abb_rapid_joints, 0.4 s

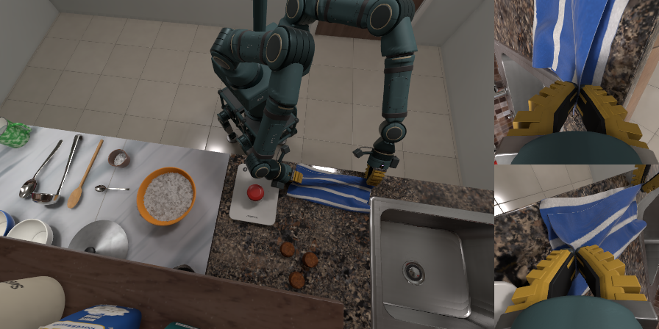R joints -20 54 -60 112 -84 -69 140, 569 -241 31, 46 58 -67, 62 33 71, 0. L joints -8 61 0 76 38 15 10, 740 -22 29, 48 -50 -72, -47 55 -69, 0. Torso joints 76. Camera 667 -504 840, -29 17 -94, 58 81 -3
T_ROB_R: MoveAbsJ [-20.5,54.4,-60.3,111.6,-83.8,-68.8,140.4], vmax, fine, tool0;
T_ROB_R: g_MoveTo 0.0;
T_ROB_L: MoveAbsJ [-8.2,60.7,-0.3,76.5,38.1,15.0,9.7], vmax, fine, tool0;
T_ROB_L: g_MoveTo 0.0;
Set_torso [76.0];

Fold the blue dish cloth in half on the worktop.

T_ROB_R: MoveAbsJ [-23.4,54.2,-62.0,110.3,-86.5,-66.3,142.5], vmax, fine, tool0;
T_ROB_R: g_MoveTo 23.0;
T_ROB_L: MoveAbsJ [-14.1,61.7,-8.1,72.6,36.9,20.4,16.7], vmax, fine, tool0;
T_ROB_L: g_MoveTo 23.8;
